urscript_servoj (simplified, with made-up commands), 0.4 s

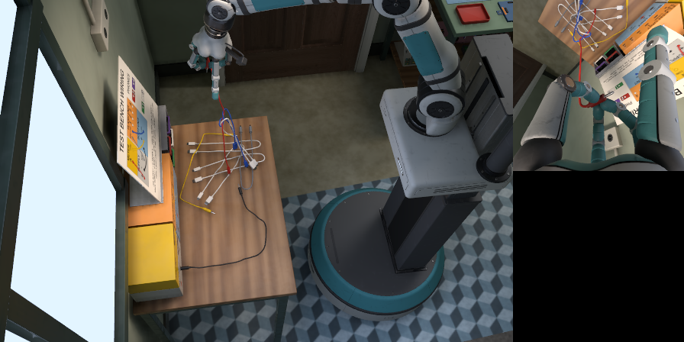R joints 18 25 86 0 54 -11, 673 -198 1268, 25 -8 -97, 96 -11 26, 7, tips 0 -11 131, 99 -32 141, 6 9 131, -7 10 132, -89 -29 145. Torso joints 849. Base. Camera 628 781 2360, -5 -49 -87, -99 11 0
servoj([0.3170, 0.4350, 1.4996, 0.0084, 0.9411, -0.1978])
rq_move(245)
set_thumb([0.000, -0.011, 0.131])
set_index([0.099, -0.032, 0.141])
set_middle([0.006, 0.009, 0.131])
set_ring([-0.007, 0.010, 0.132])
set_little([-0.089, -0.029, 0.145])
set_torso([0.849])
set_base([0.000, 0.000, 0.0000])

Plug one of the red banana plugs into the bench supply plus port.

servoj([0.2767, 0.3584, 1.5019, 0.0140, 0.9729, -0.1631])
rq_move(255)
set_thumb([0.000, -0.001, 0.123])
set_index([0.100, -0.032, 0.140])
set_middle([0.001, -0.001, 0.123])
set_ring([-0.001, -0.001, 0.122])
set_little([-0.089, -0.029, 0.146])
set_base([0.000, 0.000, -0.0001])
